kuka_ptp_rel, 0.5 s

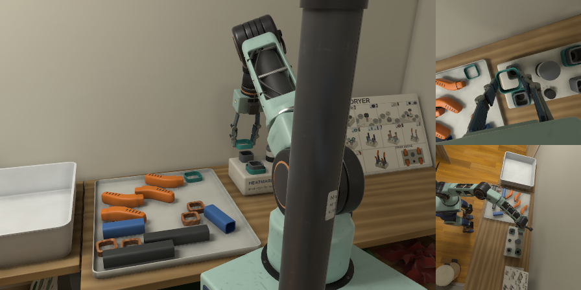R joints 19 56 -25 59 29 56 -26, 653 -349 162, 24 -7 -97, -31 -95 -1, 58. Torso joints 418. Base. Camera -317 415 608, 77 -52 -35, -56 -83 1

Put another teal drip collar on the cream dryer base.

PTP_REL {A1 2.40, A2 4.44, A3 0.75, A4 -5.35, A5 0.36, A6 0.62, A7 -0.21}
GRIP(48.7)
